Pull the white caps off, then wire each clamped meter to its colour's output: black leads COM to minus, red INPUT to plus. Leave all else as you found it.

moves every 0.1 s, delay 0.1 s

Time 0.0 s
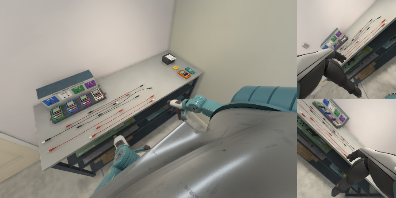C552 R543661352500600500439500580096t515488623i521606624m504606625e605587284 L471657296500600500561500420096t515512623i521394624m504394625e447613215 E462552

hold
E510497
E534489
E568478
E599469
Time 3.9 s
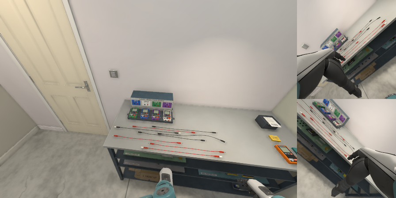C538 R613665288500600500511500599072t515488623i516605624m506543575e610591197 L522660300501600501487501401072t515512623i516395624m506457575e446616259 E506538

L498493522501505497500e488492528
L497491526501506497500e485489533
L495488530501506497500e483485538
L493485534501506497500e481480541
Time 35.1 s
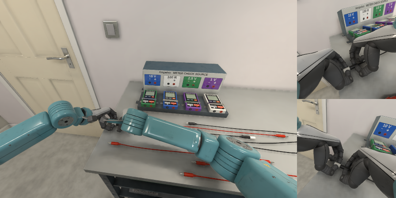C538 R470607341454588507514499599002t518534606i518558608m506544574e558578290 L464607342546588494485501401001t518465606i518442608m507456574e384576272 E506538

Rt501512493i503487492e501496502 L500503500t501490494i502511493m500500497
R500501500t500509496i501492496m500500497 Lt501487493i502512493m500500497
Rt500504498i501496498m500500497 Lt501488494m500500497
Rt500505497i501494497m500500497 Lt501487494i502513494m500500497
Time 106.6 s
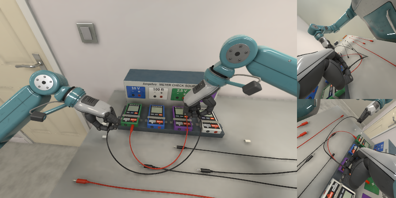C538 R544575329539592495410539520000t516537605i519556608m507545563e602538287 L473583316530595492406531511000t519464606i519445607m506455563e390576281 E506538

R480513549501501495500 L513525506
R486513544 L511522507500500499500
R490514537 L509520508
R494514527 L505517509
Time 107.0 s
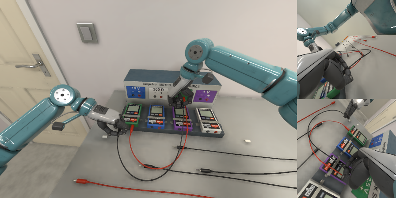C538 R538581347543590495412543520000t516537605i519556608m507545563e585539295 L477593319533594491407534511000t519464606i519445607m506455563e394581281 E506538

R497512518 L503514508
R500509510 L501510506
R500506505 L501506503
R500503502 L501503501
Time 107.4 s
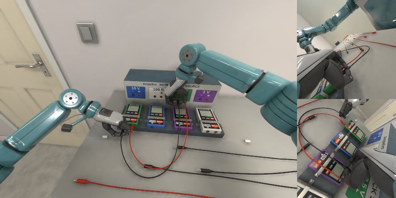C538 R537585352543590495412543521000t516537605i519556608m507545563e580540296 L478598322533594491407534511000t519464606i519445607m506455563e396583281 E506538

hold
hold
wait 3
R500500499
L500500499
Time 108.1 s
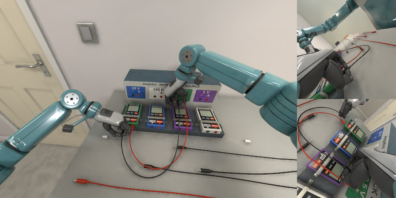C538 R537585352543590496412543521000t516537605i519556608m507545563e580540296 L479598322533594491407534511000t519464606i519445607m506455563e396583281 E506538

hold
hold
hold
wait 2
R500500501 L500500501500503500500
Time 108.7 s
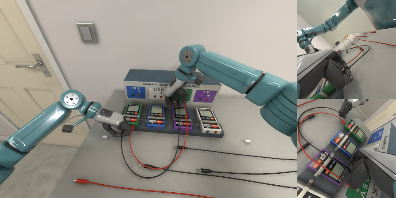C538 R537585352543590496412543521000t516537605i519556608m507545563e580541296 L478598322533594491407534511000t519465606i519445607m506455563e396583281 E506538

R501500503 L500499503500509500500
R501500504499500500500 L501499505499511500500t499488495
R501500505 L501500505
R500500505 L500500505
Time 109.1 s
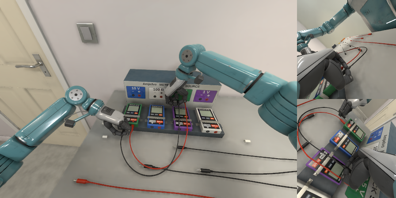C538 R538585353543590495412543520000t516537605i519556608m507545563e578540297 L479598323532594487409534521000t519465606i519445607m506455563e400583285 E506538

R500500505 L500500505
R500500505502499499500 L501500505
R500500505504498499500 L501500506
R500500504505498499500 L500500506
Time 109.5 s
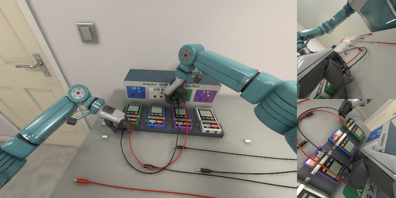C538 R538585356544590498412544520000t516536605i519556608m507545563e577540297 L479598325532594486409534521000t519465606i519445607m506455563e401582287 E506538

R501501500498501500500 L500500500
R501501499
hold
hold
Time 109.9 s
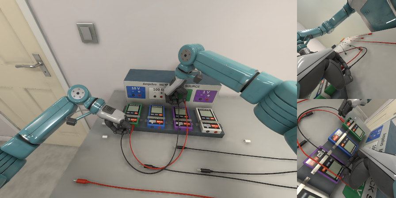C538 R538585355544590496412544520000t516536605i519556608m507545563e577540297 L479598324532594487408534521000t519465606i519445607m506455563e401583286 E506538

hold
hold
hold
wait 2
L499500498
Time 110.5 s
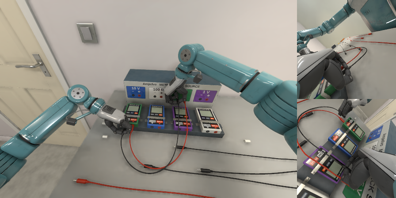C538 R538585355544590496412544520000t516536605i519556608m507545563e577540297 L479598324532594487408534521000t518465606i519445607m506455563e401583286 E506538

L499500495
L499500494
L499500496
hold
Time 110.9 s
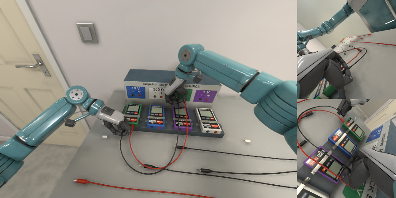C538 R538585355544590496412544520000t516536605i519556608m507545563e577540297 L478598322532594487408534521000t518465606i519445607m506455563e399583285 E506538

hold
hold
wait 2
L500500500499499500500
L501500502496495501500
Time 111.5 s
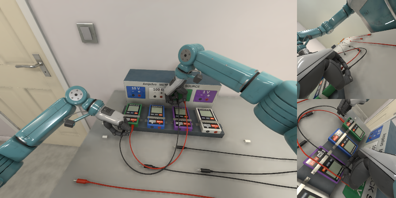C538 R538585355544590496412544520000t516536605i519556608m507545563e577540297 L478598322532594486408534520000t518464606i519445607m506455563e399583285 E506538

Rt501511495i503485489 L501501503495494501500
L500501504497496500500
L500500504
L501500505
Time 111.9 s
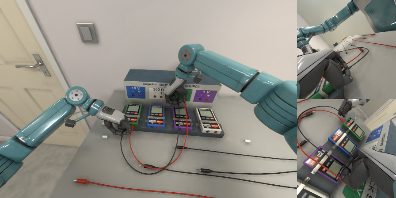C538 R538585355544590496412544520000t516536605i520556608m507545563e577540297 L479598323532593484407535513000t518464606i519445607m506455563e400583285 E506538

L501500505
L500500505
L500499504t501488494i503513491
hold
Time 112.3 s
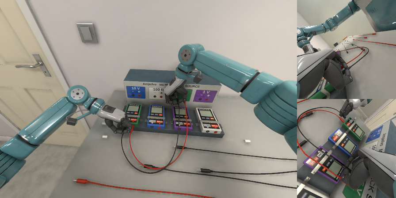C538 R538585355544590496412544520000t516536605i520556608m507545563e577540297 L479598325532593484407535513000t518465606i519445607m506455563e401583286 E506538

L500500502
hold
hold
hold
R500500503502499500500 L500500504
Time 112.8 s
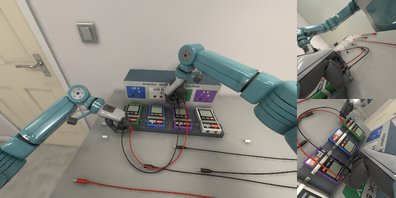C538 R538585355544590496412544520000t516536605i520556608m507545563e577540297 L479598325532593484407535513000t518464606i519445607m506455563e401583286 E506538

R500500505503498500500 L500500506500501500500
R501500507504498500500 L499500507
R501500508504498499500 L499501507500501500500
R501500507503498499500 L500500508
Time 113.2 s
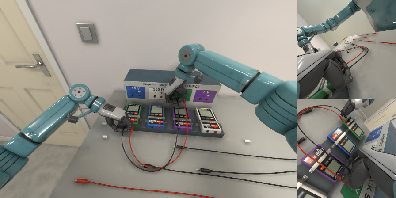C538 R538585358544590502412543520000t516536605i520556608m507545563e577540297 L479598327532593483407535515000t519464606i519445607m506455563e402582288 E506538

R501500508503498499500 L500500509500501501500
R502500509504498500500 L499501510
R502500510504499500500 L499501511500500500500
R502500509
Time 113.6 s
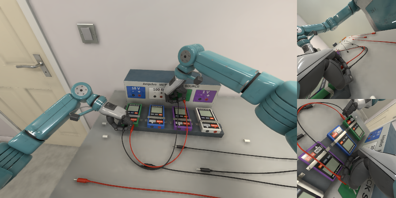C538 R538585360545589507412543519000t517536605i520556608m507545563e578541297 L479598329531593483407534516000t519464606i519445607m506455563e404582290 E506538

R501500507501500500500
hold
hold
hold
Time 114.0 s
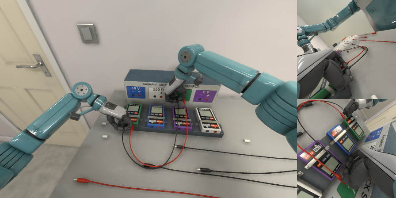C538 R538585360545589508412543519000t517536605i520556608m506544562e578541298 L479598329531593483407534516000t520464606i519445607m506455563e404582290 E506538

R502500504 L499500505
R502500503 L499500504t498488493
R501500501 L498501502
R501500500t500509496i501489492 L498501500t498491495i502511493
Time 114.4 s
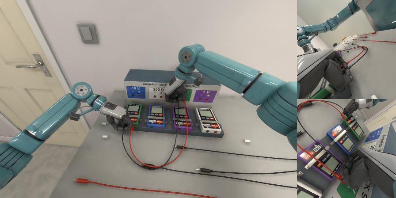C538 R538585359545589509412543519000t517536605i520556608m506544562e579541297 L479598329532593483407534516000t519464606i519444607m506455563e403582289 E506538

Rt500503499i500496498 Lt500497499i501504498
Rt501499500i499500500 L499500502t501501500i499500500
Ri499501500 Lt501502500i498499499
R501500502t501498500i500502500 Lt500502501i499498500
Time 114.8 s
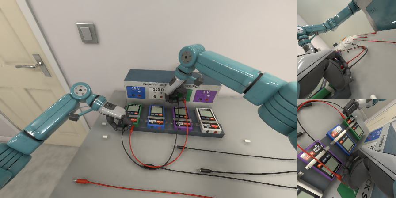C538 R538585359545589508412543520001t517535605i520557608m507545563e579541297 L479598328532593483407534516002t520466606i519443608m506455563e403582289 E506538

Rt500497501i500502500 Lt500502500i500498500
R501498500t500494501i499506500m500499502 L499499500t499505500i499494500m500501502
R501490494501501500500i499507499m500500505 L498490494500499500500i499494500m500501505
R502481487501503500500t500498500i499504500m500499505 L496480489500497501500t499501500i499496500m500502507
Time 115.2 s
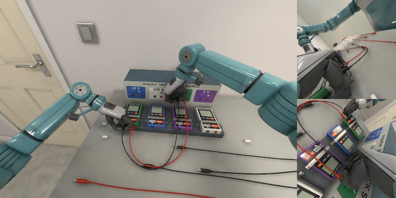C538 R538584358545589508412543520008t517530606i519562608m507544565e580540296 L478596327532593483407534515008t519470606i518438607m506456565e402581288 E506538

R507480483501508502500i498502500m500500507 L492477490500491503500t499501500i500497500m500501507
R514485482502513503500m500500506 L487481496499485504500i500499500m500500506
R521492482504519505500m500500505 L482487502499478506500t499501500
R526497482505523506500t500499500m500500503e542501481 L479491506499474507500m500500503
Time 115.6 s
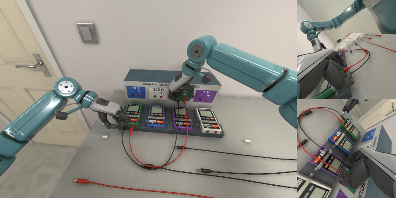C538 R543577351542590504415538537009t517530606i518564608m507544572e592538292 L473589326529595489404528495010t518470606i518435608m506456573e394577283 E506538

R529500482505525507500e542501478 L478492507499472507500
R530500482506526507500m500500501 L477492509499471508500
R530500482506526506500 L477492509499471508500
R530500482505526506500 L477492509499471508500
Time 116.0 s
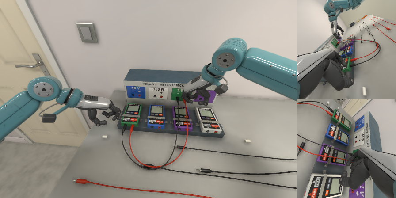C538 R556577342534594499432526569010t517529606i518564608m507544574e609539281 L463585330520598498412517456010t518470606i518435608m506457574e384570277 E506538

R530500481505526507500 L478492509499471507500
R530500481505526507500 L478493509499471508500
R530500481506527507500 L478493509499471508500
R530500482506527506500 L478492509499470508500
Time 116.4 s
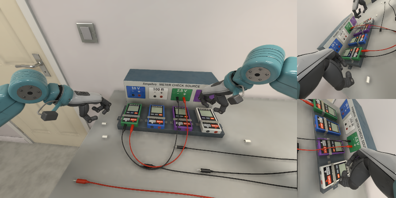C538 R568577334523597496462513591010t517529606i518564608m507543574e621541269 L453582334508600503437508423010t518470606i518435608m506457574e380564275 E506538

R530501481505526506500 L478492510499470508500
R530501481505526507500 L478492510499471508500
R530500481506526507500 L478493510499471508500
R528500482505524506500 L479493509499473507500
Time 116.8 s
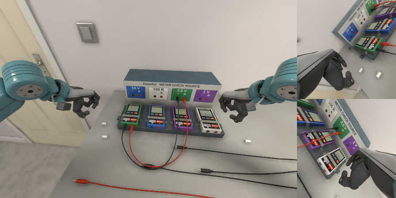C538 R581577325511599498503502600010t517529606i518564608m507544574e629543256 L442578339494600502479501402010t518470606i518435608m506457574e382562279 E506538

R517501489503515503500 L487495506499483505500
R506500496501506501500
hold
L500501500500500500500
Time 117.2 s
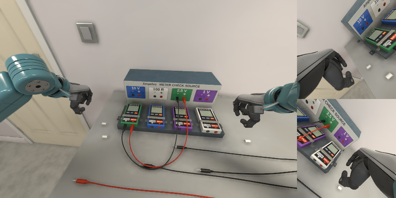C538 R584577323509600499512500599010t517529606i518564608m507544574e631543251 L440577340491600501489500401010t518470606i518435608m506457574e384561282 E506538

hold
hold
B497495500
B493487500
B488477500
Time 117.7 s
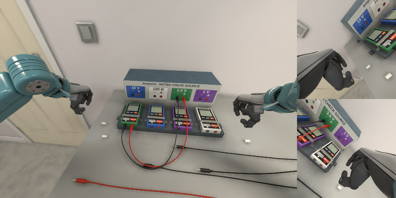C538 R584577323509600499512500599010t517529606i518564608m507544574e632543251 L440578340491600501489500401010t518470606i518435608m506457574e385561282 E506538

B484469500
B479461501
B476454501
B473448501
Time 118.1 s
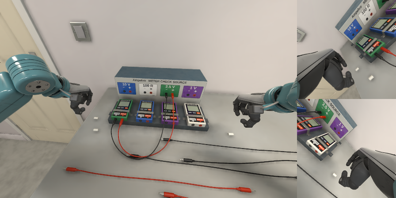C538 R584577323509600499512500599010t517529606i518564608m507544574e632543251 L440578340491600501489500401010t518470606i518435608m506457574e385562282 E506538

B471445501
B469442501
B469441500
B469442500
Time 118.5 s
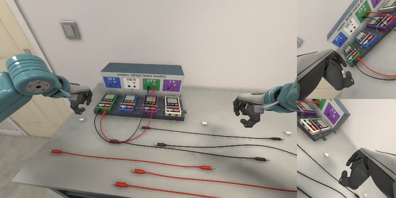C538 R584577323509600499512500599010t517529606i518564608m507544574e631543251 L440578340491600501489500401010t518470606i518435608m506457574e384562282 E506538

B470444501
B472447501
B474451501
B477457500
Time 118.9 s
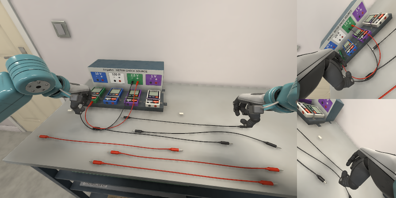C538 R584577323509600499512500599010t517529606i518564608m507544574e631543251 L440577340491600501489500401010t518470606i518435608m506457574e384562282 E506538

B481465500
B486473500
B491482501
B496491500
